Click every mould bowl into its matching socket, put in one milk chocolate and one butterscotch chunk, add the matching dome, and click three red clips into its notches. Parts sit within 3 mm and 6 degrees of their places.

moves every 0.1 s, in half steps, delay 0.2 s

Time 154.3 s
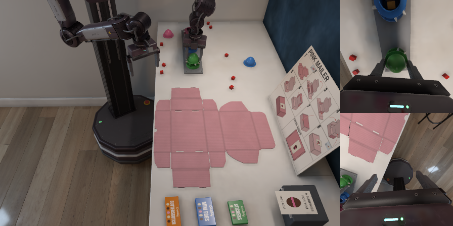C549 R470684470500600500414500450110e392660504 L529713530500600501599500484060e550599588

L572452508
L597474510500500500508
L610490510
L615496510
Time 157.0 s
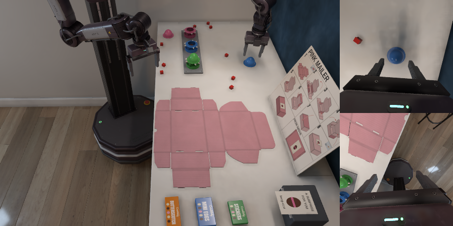C549 R470684470500600500414500450110e391659504 L606714537500600500599500484068e552605570

L496502501
L494508499
L494522499
L496534501
L496538501
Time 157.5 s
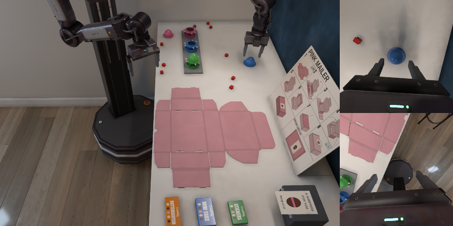C549 R470684470500600500414500450110e391659504 L606717537500600500599500484068e551607568

L496536501
L496526501
L496512501
L496502501
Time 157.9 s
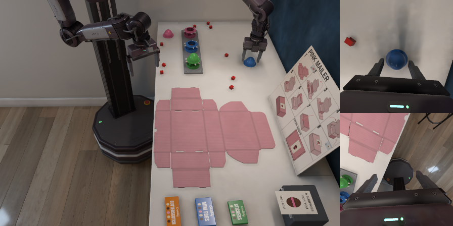C549 R470684470500600500414500450110e391659504 L606725537500600500599500484068e549613562

hold
hold
L496496501500500500480
hold
hold
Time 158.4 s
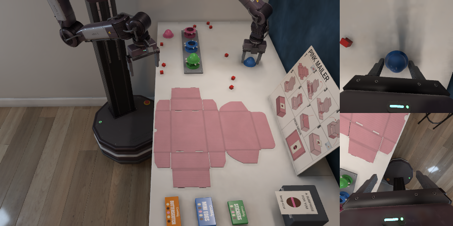C549 R470684470500600500414500450110e391659504 L606726537500600500599500484068e549614561

hold
hold
hold
hold
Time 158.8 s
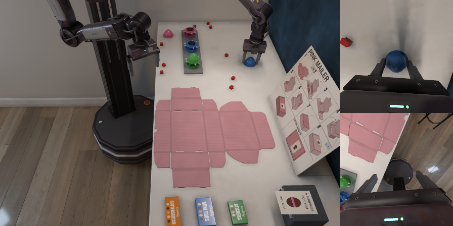C549 R470684470500600500414500450110e391659504 L606726537500600500599500484051e549614561

L494488502
L493478504500502500500
L482456510500506500500
L467436520500510500500
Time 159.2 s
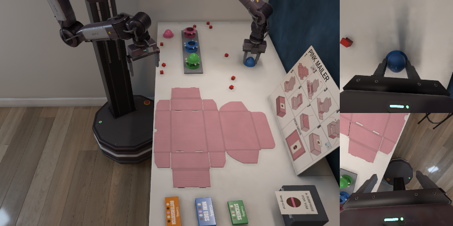C549 R470684470500600500414500450110e391659504 L606724537500600500599500483050e550612564

L444432536500516500500
L423444546498522501500
L410466552498528501500
L406486553500530500500
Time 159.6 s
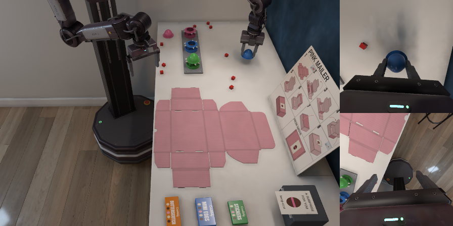C549 R470684470500600500414500450110e391659504 L597713543500600501597500474050e550598586

L415496548500526500500
L433498538498522501500
L458498525500514503500
L477500514501506502500
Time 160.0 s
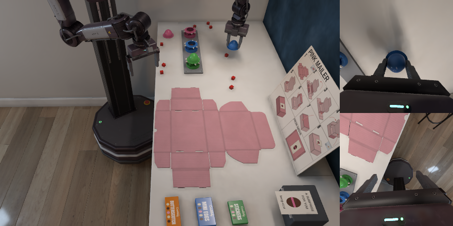C549 R470684470500600500414500450110e391659504 L579710554501600500590499455050e546588599

L491500505500502500500
L496498501
hold
hold
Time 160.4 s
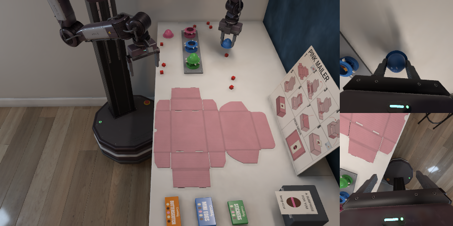C549 R470684470500600500414500450110e392659504 L575710556500600500587500451050e546587600

hold
hold
L498498501
hold
L498498501
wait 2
B500499500
B499490500
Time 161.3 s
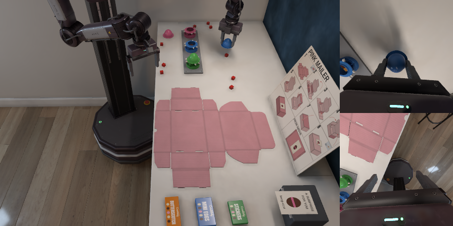C549 R470684470500600500414500450110e391659504 L576710556500600500587500451050e546587600

L497498500 B498475499
B496462499
B496458498
B497464498
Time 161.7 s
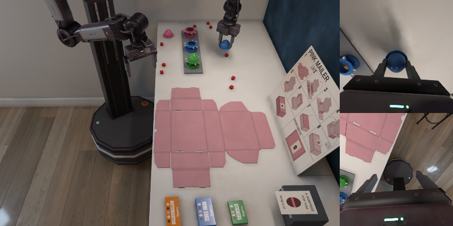C549 R460684465500600500413500450110e382659500 L565710551500600500587500451050e537587596

B498480499
hold
hold
hold
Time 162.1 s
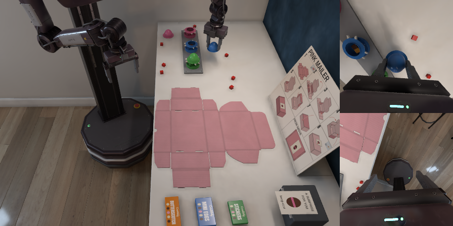C549 R451684461500600501413501450110e373659496 L557709546501600500587500451050e528587591

hold
hold
hold
hold
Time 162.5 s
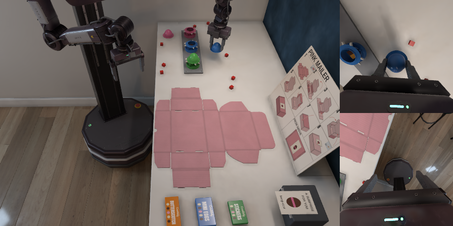C549 R452684462500600500413500450110e374659496 L558710547500600500587500451050e529587592

hold
hold
hold
L488496505500502500500
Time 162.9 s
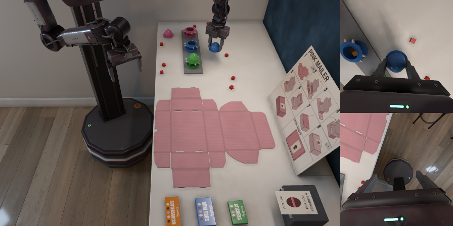C549 R452684462500600500413500450110e374659496 L558710547500600500587500451050e528587591

L475492511500506500500
L452494530500514500500
L428498545499524498500
L409500560499530498500
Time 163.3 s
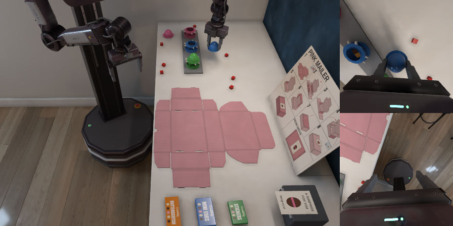C549 R452684462500600500413500450110e374659496 L553709550500600500584500446050e527584594

L400498565500532500500
L410498557500528500500
L429500543498522501500
L458506525498514501500
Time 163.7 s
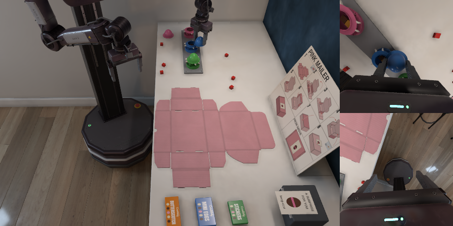C549 R452684462500600500413500450110e374659496 L534709563501600500570500428050e522575600

L481512511
L493510504
hold
hold
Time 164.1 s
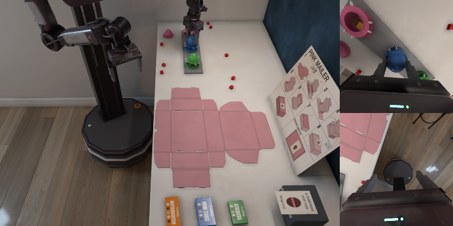C549 R452684462500600500413500450110e374659496 L528712567500600499565499424050e522574600

hold
hold
hold
hold
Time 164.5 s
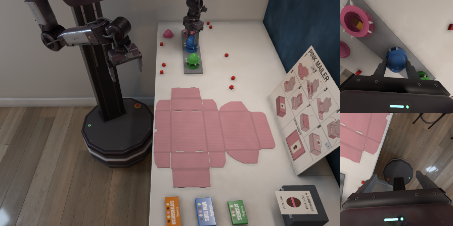C549 R452684462500600500413500450110e374659496 L528712567500600499565500424050e522574600

hold
hold
L497498500
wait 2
L496502498502502499500
L497506497
L497510500500500500500
L498512501
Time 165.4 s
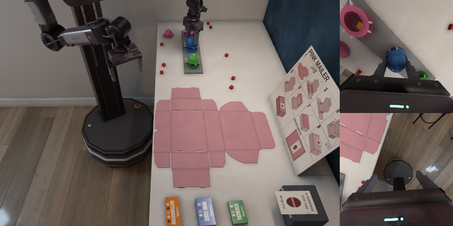C549 R452684462500600500413500450110e374659496 L528712566500600500565500424050e523575599

L496510501
L497506500
hold
hold
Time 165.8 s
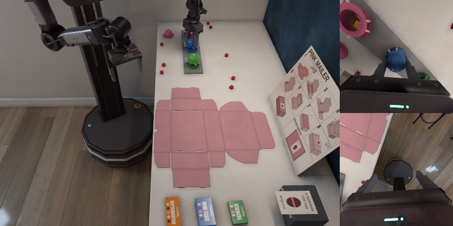C549 R452684462500600500413500450110e374659496 L528714566500600500565500424050e523576599

hold
L500500500500500500509
hold
hold
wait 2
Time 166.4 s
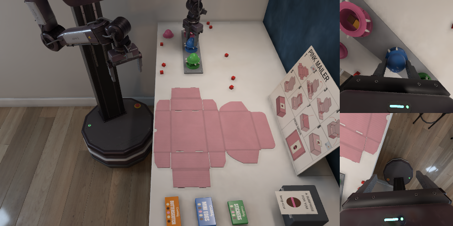C549 R452684462500600500413500450110e374659496 L528715566500600500565500424051e524577598

hold
hold
L496488501
L496472501
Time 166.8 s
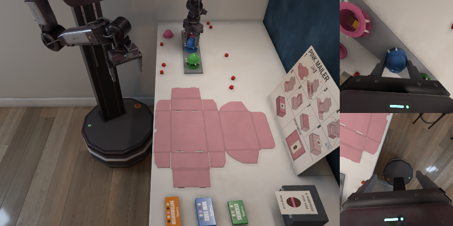C549 R452684462500600500413500450110e374659496 L528715566500600500565500424060e524577598

L492450509
L481436521e465446529
L461446543e459444529
L441468567500500500508
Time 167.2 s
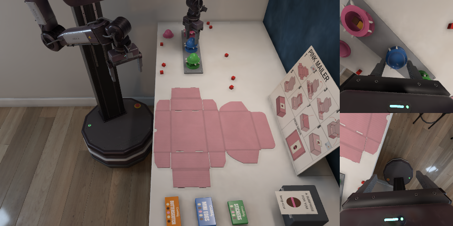C549 R452684462500600500413500450110e374659496 L527707568500600500565500424060e519569603

L429486583
L424496593
L420500595e485476504
L422502594
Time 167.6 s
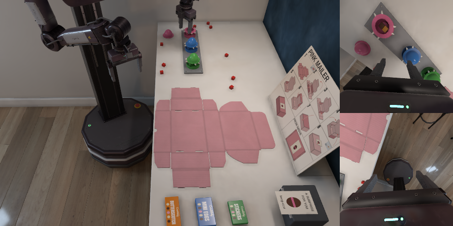C549 R452684462500600500413500450110e374660496 L514701583500600500565500424060e513558605

L429514583
L441530570e538544484
R497500500 L462548545e557576468
L480558522e552582469
